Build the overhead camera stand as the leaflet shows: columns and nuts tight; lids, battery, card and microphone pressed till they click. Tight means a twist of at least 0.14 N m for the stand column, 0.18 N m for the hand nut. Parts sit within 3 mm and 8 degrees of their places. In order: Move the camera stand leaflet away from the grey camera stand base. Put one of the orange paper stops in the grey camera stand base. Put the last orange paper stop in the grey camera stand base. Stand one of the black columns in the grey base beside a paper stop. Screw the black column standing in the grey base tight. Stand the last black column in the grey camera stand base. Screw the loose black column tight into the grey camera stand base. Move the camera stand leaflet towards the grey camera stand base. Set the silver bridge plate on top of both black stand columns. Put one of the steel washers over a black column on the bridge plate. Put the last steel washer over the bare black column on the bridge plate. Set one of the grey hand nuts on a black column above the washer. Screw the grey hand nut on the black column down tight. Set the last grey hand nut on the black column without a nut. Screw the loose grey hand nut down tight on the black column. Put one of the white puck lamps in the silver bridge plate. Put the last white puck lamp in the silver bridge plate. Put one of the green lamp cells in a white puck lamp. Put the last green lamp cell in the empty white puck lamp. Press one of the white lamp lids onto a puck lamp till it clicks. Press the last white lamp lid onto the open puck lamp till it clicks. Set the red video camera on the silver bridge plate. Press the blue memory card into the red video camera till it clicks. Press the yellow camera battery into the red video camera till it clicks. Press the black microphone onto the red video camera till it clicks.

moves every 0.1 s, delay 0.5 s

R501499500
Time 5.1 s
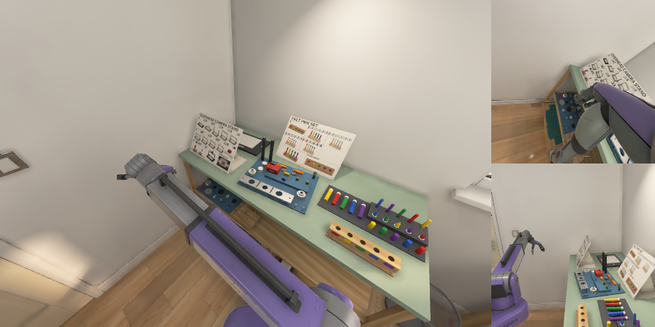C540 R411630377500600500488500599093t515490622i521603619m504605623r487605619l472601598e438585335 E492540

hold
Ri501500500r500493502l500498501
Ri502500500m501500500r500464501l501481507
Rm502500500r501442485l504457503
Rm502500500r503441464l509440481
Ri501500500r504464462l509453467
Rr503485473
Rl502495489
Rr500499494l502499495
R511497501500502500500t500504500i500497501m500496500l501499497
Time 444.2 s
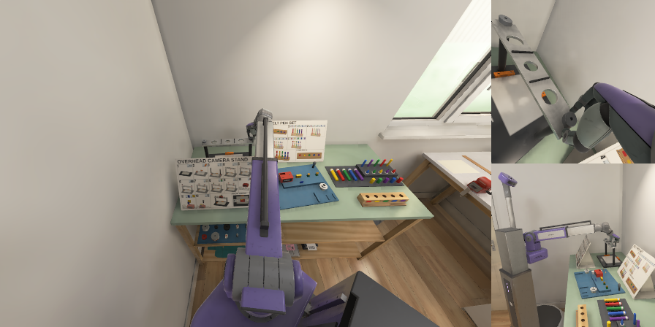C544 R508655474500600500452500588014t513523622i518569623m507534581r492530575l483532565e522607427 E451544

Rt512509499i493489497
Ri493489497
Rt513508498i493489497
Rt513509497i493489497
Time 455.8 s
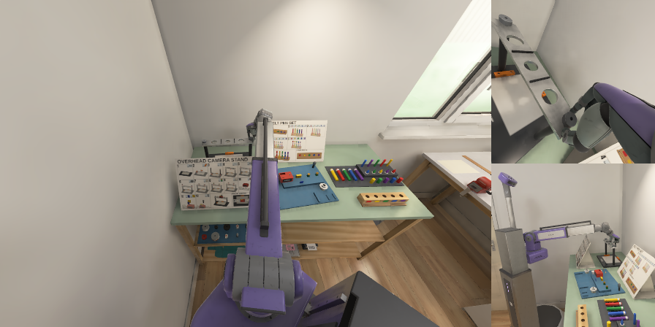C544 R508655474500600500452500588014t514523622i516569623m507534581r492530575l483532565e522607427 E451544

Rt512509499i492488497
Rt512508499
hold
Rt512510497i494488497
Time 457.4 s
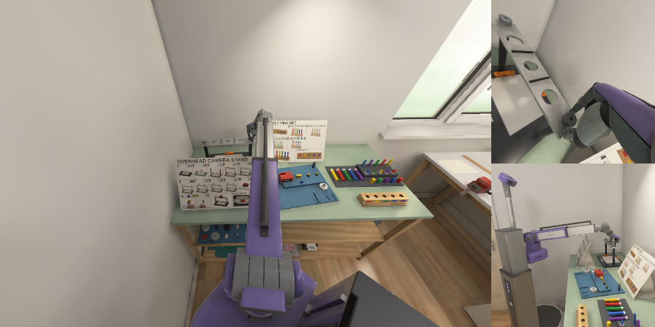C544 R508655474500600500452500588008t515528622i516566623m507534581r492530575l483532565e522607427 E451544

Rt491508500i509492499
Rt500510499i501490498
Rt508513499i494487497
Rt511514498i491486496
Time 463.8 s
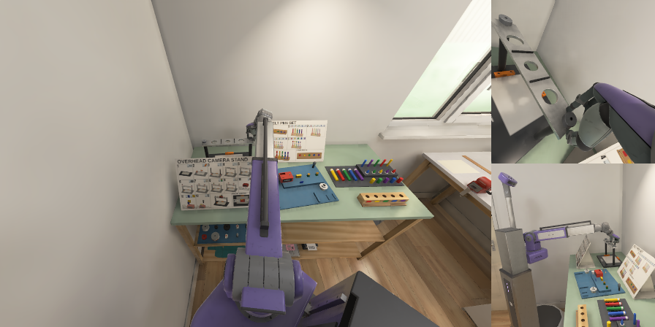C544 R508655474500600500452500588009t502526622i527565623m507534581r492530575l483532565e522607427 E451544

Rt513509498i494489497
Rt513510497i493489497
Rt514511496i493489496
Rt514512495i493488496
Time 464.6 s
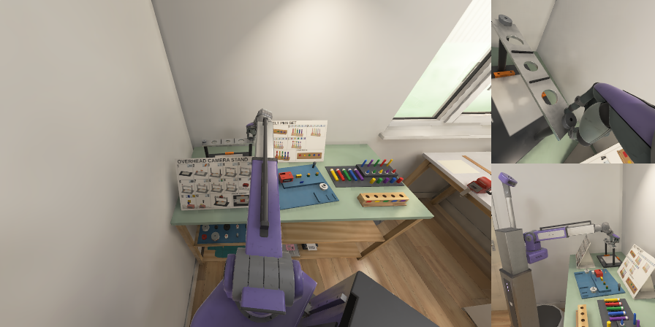C544 R507655474500600500452500588001t503531623i526560622m507534581r492530575l483532565e522607427 E451544

Rt501496499i499503500
Rt500495499i500504500
Rt496497499i504502500
Rt490501500i510499501
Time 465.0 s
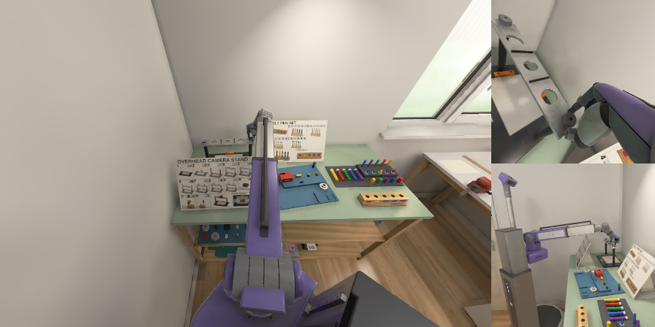C544 R508655474500600500452500588007t512528622i519565623m507534581r492530575l483532565e522607427 E451544

Rt485505500i514495500
Rt486508500i512493499
Rt494509500i505492499
R500500499t504511500i497489498
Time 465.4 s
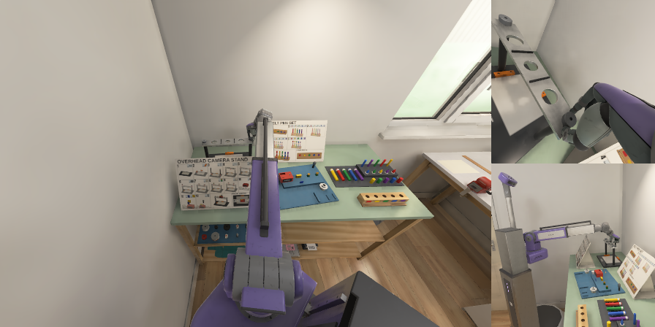C544 R508655474500600500452500588012t515525622i516568623m507534581r492530575l483532565e522607427 E451544

Rt511514498i493486496
Rt513509499i493488497
hold
R500499499t512508498i493489497
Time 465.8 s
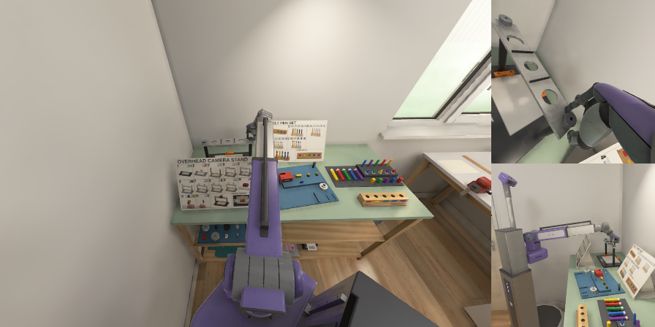C544 R508655474500600500452500588007t500528622i530564623m507534581r492530575l483532565e522607427 E451544

Rt512509497i493488497
Rt513510496i493488496
Rt513512496i493488496
Rt513513495i493487496
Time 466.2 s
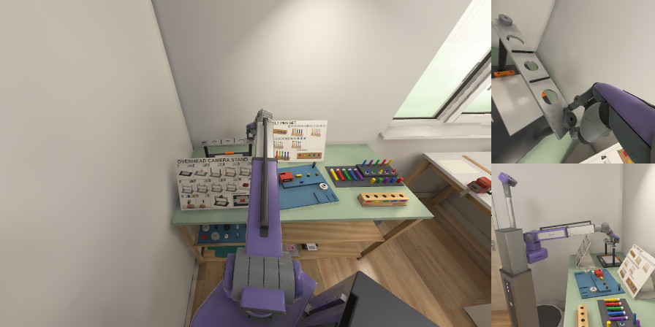C544 R508655474500600500452500588000t501534622i530559622m507535581r492530575l483532565e522607427 E451544

Rt512514495
Ri497485496
Rt504499500i497500500
Rt501497499i498502500
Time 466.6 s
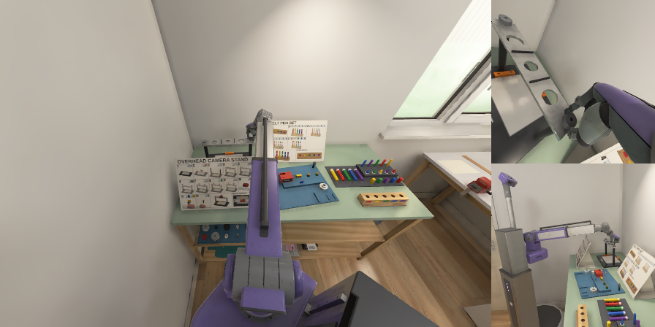C544 R507655474500600500452500588002t505531622i526561623m507534581r492530575l483532565e522607427 E451544

Rt500495499i499504500
Rt499497499i502503500
Rt493499500i508500501
Rt487504500i513496500
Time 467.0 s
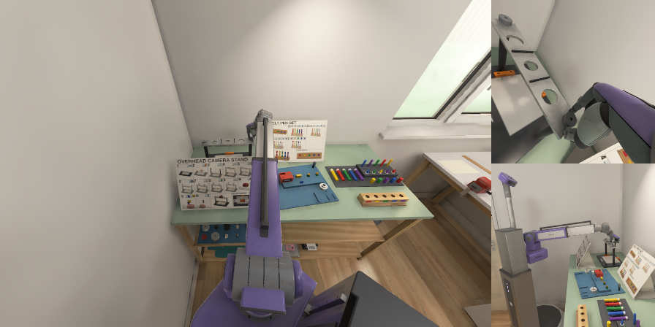C544 R508655474500600500452500588007t513528622i517565623m507534581r492530575l483532565e522607427 E451544

Rt485507500i514493499
Rt490509500i508492499
Rt500510500i500491498
Rt509513499i494487497
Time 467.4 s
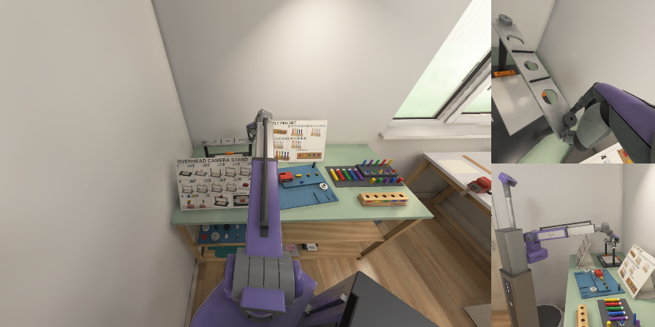C544 R507655474500600500452500588013t514524622i516569623m507534581r492530575l483532565e522608427 E451544

Rt512514498i492485496
Rt512509499i493489497
Ri493489497
Rt513509498i493489497
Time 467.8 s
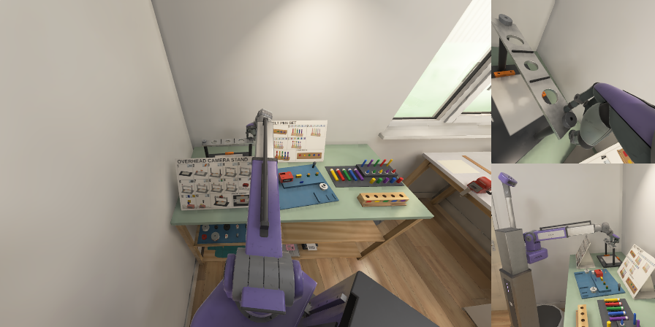C544 R507655474500600500452500588004t498529622i532562623m507534581r492530575l483532565e522607427 E451544

Rt514510497i493489497
Rt514511496i493489496
Rt515512495i494488496
Ri495486496
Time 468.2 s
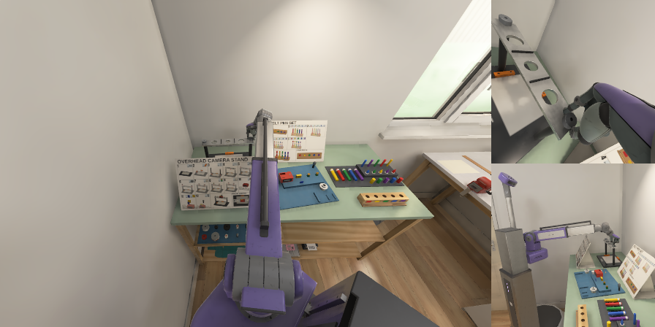C544 R507655474500600500452500588000t501534622i529558622m507535581r492530575l483532565e522607427 E451544

Rt511514495i496485496
Rt509515495
Rt502498499i497501500
Rt501496499i499504500
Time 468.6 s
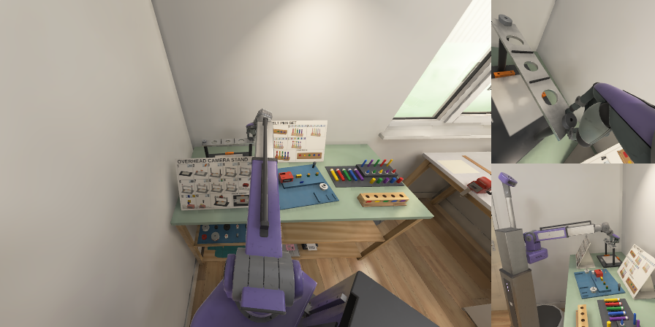C544 R507655474500600500452500588003t505530623i524562623m507534581r492530575l483532565e522607427 E451544

Rt500496499i500504500
Rt495498500i505502501
Rt488502500i511498500
Rt485506500i514494499
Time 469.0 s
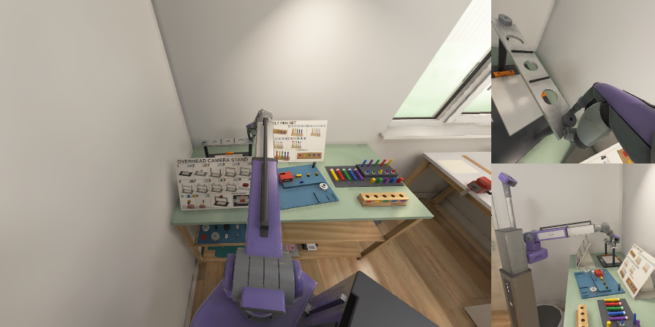C544 R507655474500600500452500588007t514527623i517565623m507534581r492530575l483532565e522607427 E451544

Rt487508500i511493499
Rt497509500i504492499
Rt506512499i496489498
Rt511514498i492486496
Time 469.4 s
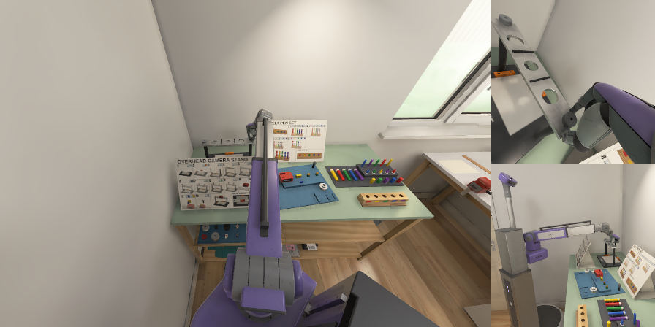C544 R507655474500600500452500588013t513523622i517569623m507534581r492530575l483532565e522608427 E451544

Rt512509499
hold
Rt512509498i493489497
Rt513509497
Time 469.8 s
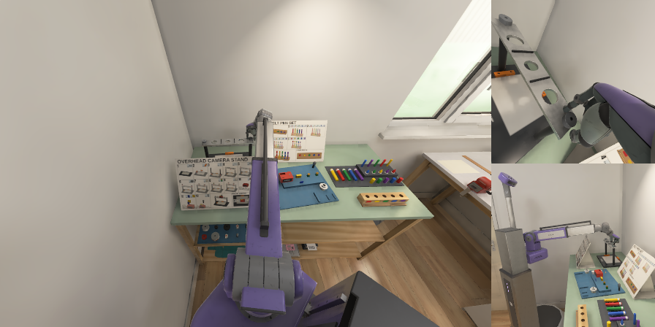C544 R507655474500600500452500588002t498531622i532561622m507534581r492530575l483532565e522607427 E451544

Rt513510496i492488496
Rt514511496i493488496
Rt513513495i493487496
Rt512514495
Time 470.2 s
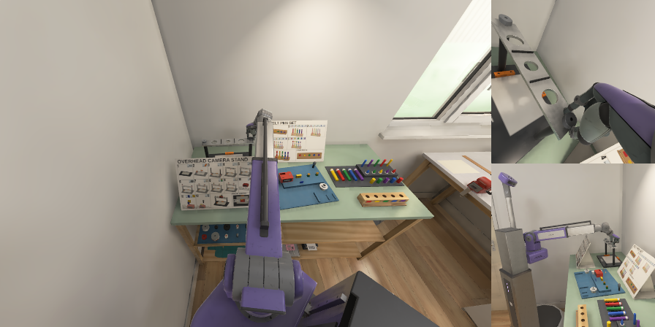C544 R507655474500600500452500588000t502534622i529559622m507535581r492530575l483532565e522607427 E451544

hold
Rt503499500i498500500
Rt501496499i498502500
Rt500495499i499504500
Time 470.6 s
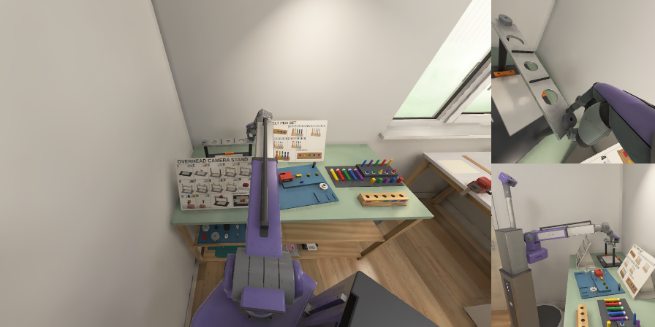C544 R507655474500600500452500588004t507530622i523563623m507534581r492530575l483532565e522607427 E451544

Rt497497499i502502500
Rt491500500i509500501
Rt486505500i514495500
Rt486508500i514493499
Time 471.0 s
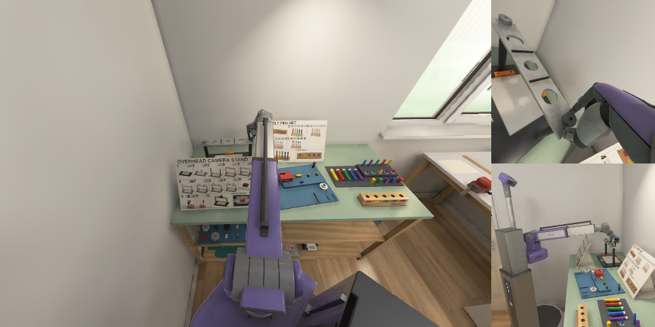C544 R508655474500600500452500588008t514528622i517566623m507534581r492530575l483532565e522608427 E451544

Rt493509500i507492498
Rt502511500i498490498
Rt509513499i492487497
Rt511513498i492486496
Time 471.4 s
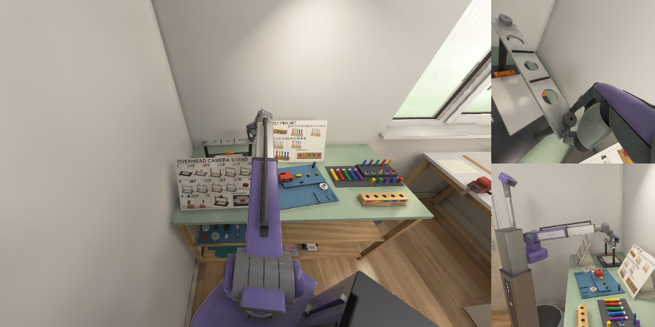C544 R507655474500600500452500588013t511523622i519569623m507534581r492530575l483532565e522607427 E451544

Rt512508499i494489497
Rt513508498i494489497
Ri493489497
Rt513510497i493489497
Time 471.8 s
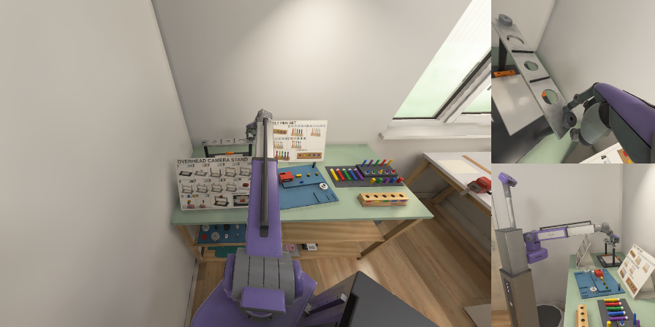C544 R507655474500600500452500588000t499533622i531560622m507534581r492530575l483532565e522607427 E451544

Rt514511496i493489496
Rt514513495i494488496
Rt514514495i495487496
Ri496486496
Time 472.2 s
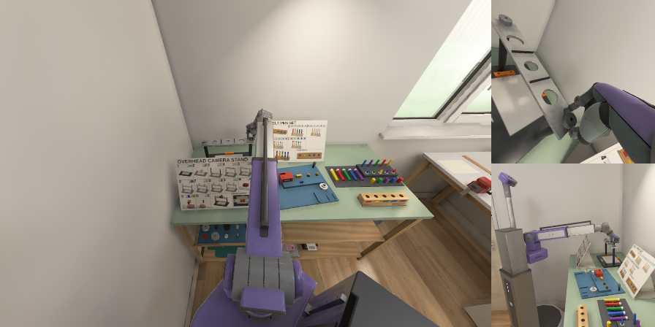C544 R507655474500600500452500588000t502533622i528559622m507535581r492530575l483532565e522607427 E451544

hold
Rt502498499i498502500
Rt500495499i499504500
Rt499495499i501504500
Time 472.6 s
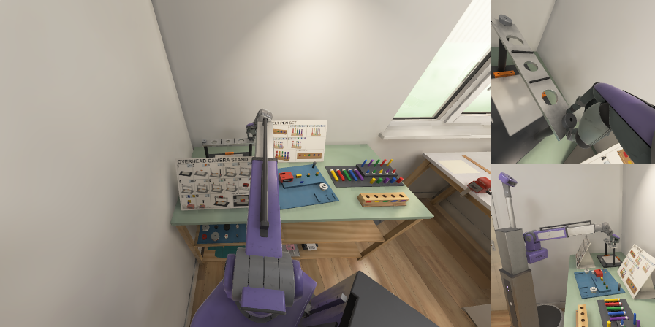C544 R507655474500600500452500588005t508528622i522563623m507534581r492530575l483532565e522607427 E451544

Rt494498500i506501501
Rt488503500i512497500
Rt485507500i514493499
Rt489509500i510492499
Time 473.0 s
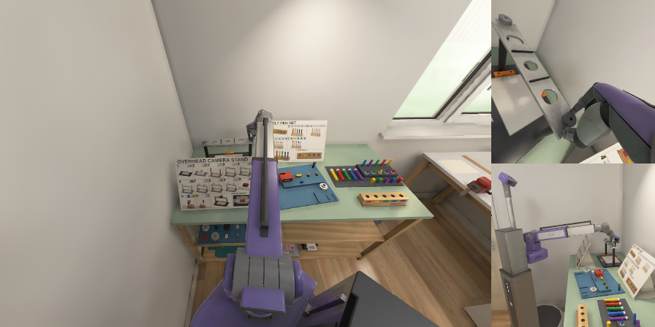C544 R508655474500600500452500588008t514527622i516566623m507534581r492530575l483532565e522608427 E451544

Rt498510500i502492499
Rt507512499i495488498
Rt512514498i492485496
Rt512509499i493489497
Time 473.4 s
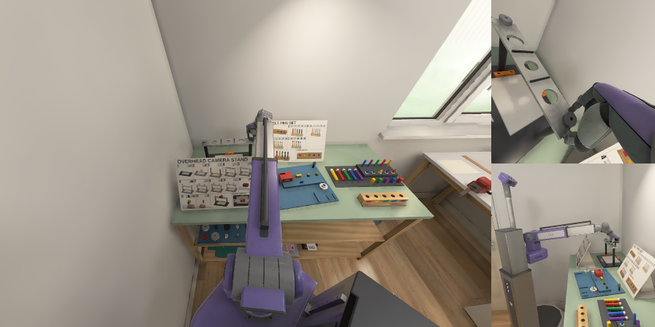C544 R507655474500600500452500588013t508524622i522568623m507534581r492530575l483532565e522608427 E451544

Rt512508499
Rt513509498i493490497
Rt514510497
Rt514511496i493489496
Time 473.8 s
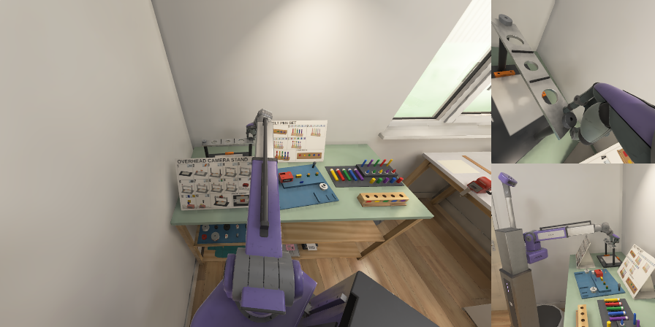C544 R507655474500600500452500588000t500534622i530559622m507535581r492530575l483532565e522607427 E451544

Rt514512495
Rt513513495i494486496
Rt512514495i495485496
Rt511514495
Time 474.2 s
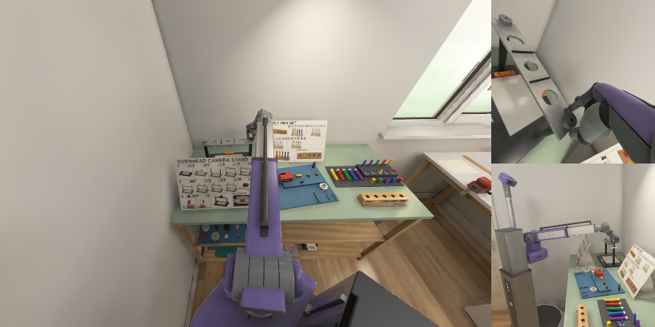C544 R507655474500600500452500588000t502532622i527560622m507535581r492530575l483532565e522607427 E451544

Rt506513495i499486496
Rt504506498i500494499
R501499499500500500500t503497499i499504500
Rt503496500i499505501
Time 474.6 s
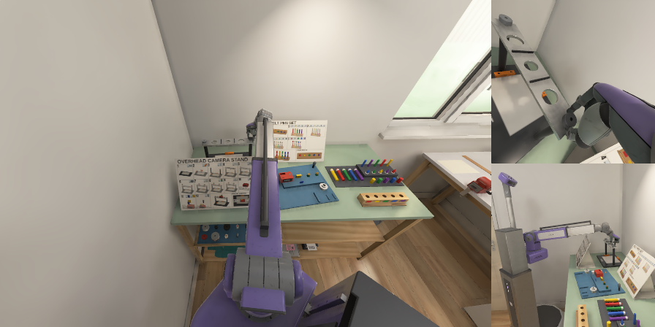C544 R507655474500600500452500588005t508529622i521564623m507534581r492530575l483532565e522608427 E451544

hold
hold
hold
hold
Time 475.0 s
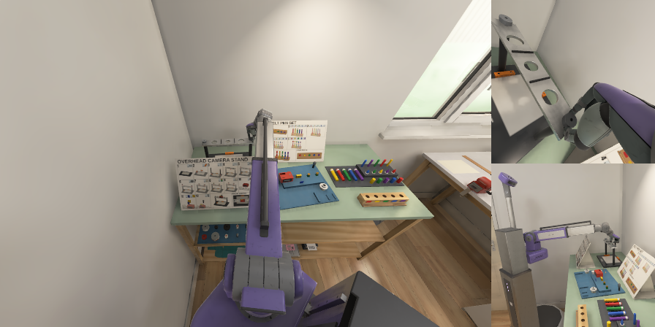C544 R507655474500600500452500588008t512527622i516564623m507534581r492530575l483532565e522608427 E451544

Rm500500501
Rt501501500i500502500m499502506r499501503l500500504
Rl500501505
R500497499m500501503l500501505
R499488498t500497500i500504500m500501502l500500502
R499479498m500500501l500500502
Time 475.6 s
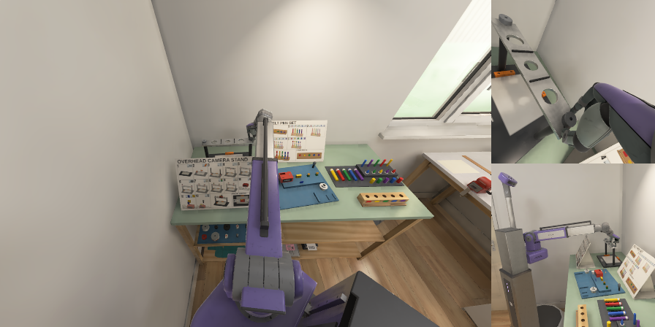C544 R508655474500600500452500588014t514523622i515569623m507534581r492530575l483532565e522608427 E451544

R499483498
R500492499
hold
hold
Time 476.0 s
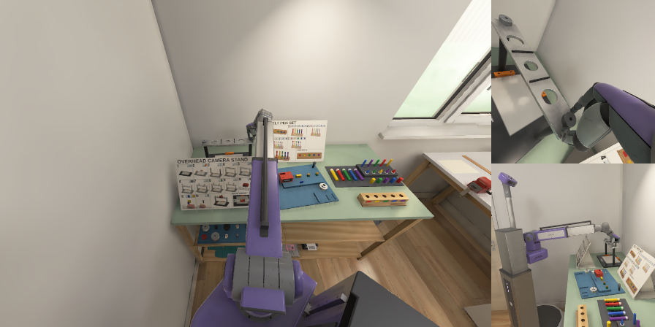C544 R508655474500600500452500588015t515524622i515571623m506536586r491531578l482533569e522607427 E451544

hold
hold
hold
hold
Rt500497501i501505500m500502504
